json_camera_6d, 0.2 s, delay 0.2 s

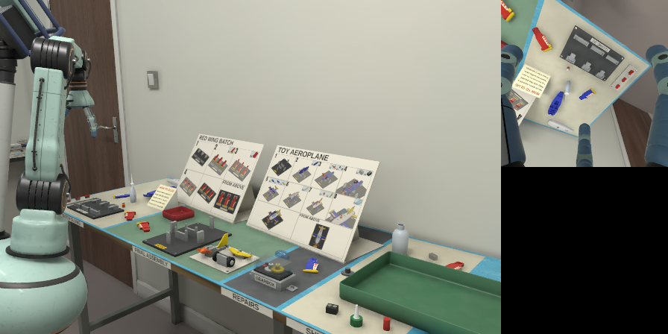R -606 -127 1594, 2 98 21, -74 -13 66, 142, tips 0 -81 147, 70 40 147, -70 40 147. Base. Camera 518, -2 -98 -21
{"arm": {"position": [-0.606, -0.127, 1.594], "rotation": [-0.675, 0.167, -0.718, -0.737, -0.128, 0.663], "gripper": 0.142, "thumb": [0.000, -0.081, 0.147], "index": [0.070, 0.040, 0.147], "middle": [-0.070, 0.040, 0.147]}, "base": [0.000, 0.000, 0.000]}

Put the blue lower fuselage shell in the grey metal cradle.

{"arm": {"position": [-0.573, -0.101, 1.649], "rotation": [-0.667, 0.167, -0.726, -0.745, -0.126, 0.655], "gripper": 0.109, "thumb": [0.000, -0.064, 0.146], "index": [0.052, 0.030, 0.147], "middle": [-0.052, 0.030, 0.147]}, "base": [0.000, 0.000, 0.000]}
